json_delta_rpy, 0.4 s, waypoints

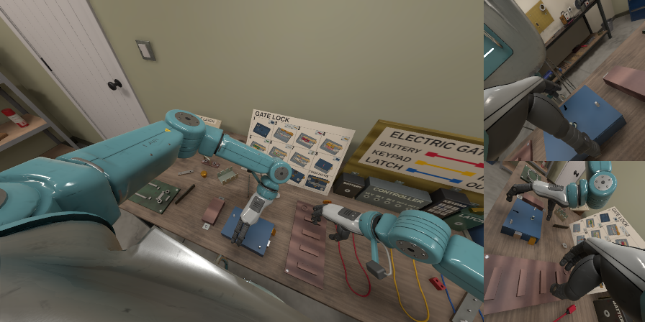R 372 -111 117, 0 0 -100, 51 86 0, 41, tips 14 19 124, 21 74 125, 4 75 125. L 297 114 64, -10 9 -99, 99 -7 -11, 96, tips 30 20 120, 23 -120 118, 4 -115 124. Base. Camera 104 35 620, 59 30 -75, 45 -89 0

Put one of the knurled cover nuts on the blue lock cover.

{"right": {"position": {"x": -0.3, "y": -0.4, "z": 0.3}, "rotation": {"roll": 0.2, "pitch": 0.1, "yaw": 0.4}, "thumb": {"thumb_x": 0.1, "thumb_y": -0.1, "thumb_z": 0.0}, "index": {"index_x": 0.0, "index_y": 0.1, "index_z": 0.0}, "middle": {"middle_x": 0.0, "middle_y": 0.1, "middle_z": 0.0}}, "left": {"position": {"x": 0.4, "y": -0.1, "z": 26.6}, "rotation": {"roll": -0.5, "pitch": -0.1, "yaw": 0.1}, "thumb": {"thumb_x": 0.0, "thumb_y": -1.1, "thumb_z": 1.0}, "index": {"index_x": -0.1, "index_y": -0.6, "index_z": -0.4}, "middle": {"middle_x": 0.1, "middle_y": 0.1, "middle_z": 0.5}}, "base": {"forward": 0.0, "left": 0.1, "turn_left": 0.0}}
